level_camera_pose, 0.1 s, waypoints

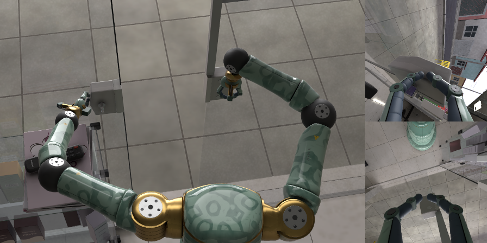R 158 1413 969, -4 100 2, -100 -5 6, 6, tips 0 -10 95, 0 6 95. L -260 1572 1069, 23 50 84, 14 -87 48, 3, tips 0 6 96, 0 -8 96. Camera 2676, 2 85 53, 100 -2 0
R540853492496600502400495506006t500500500i500500500 L435893517523550584514413548003t500500500i500500500

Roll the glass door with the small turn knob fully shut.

R541855496489599506401488511014t500497501i500506502 L439893518524552582514414550009t500508502i500501501
